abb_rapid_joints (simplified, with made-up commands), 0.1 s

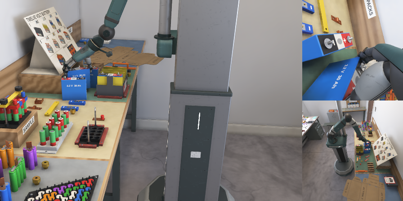R joints -96 46 112 -22 -33, 3 574 929, 31 23 -92, -54 84 3, 96, tips 17 -9 123, 21 111 119, 5 110 123. Torso joints 746. Base. Camera -1572 186 1431, 93 2 -37, 4 -100 4
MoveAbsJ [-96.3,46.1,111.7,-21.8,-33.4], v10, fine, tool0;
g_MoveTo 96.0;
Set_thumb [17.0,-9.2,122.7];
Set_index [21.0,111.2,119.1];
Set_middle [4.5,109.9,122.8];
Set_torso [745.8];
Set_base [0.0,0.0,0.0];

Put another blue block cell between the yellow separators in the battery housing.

MoveAbsJ [-96.4,38.9,113.7,-16.8,-33.4], v300, fine, tool0;
g_MoveTo 89.9;
Set_thumb [16.0,33.8,122.7];
Set_index [20.5,85.3,124.9];
Set_middle [4.2,91.5,124.2];
Set_base [-0.1,0.0,0.0];
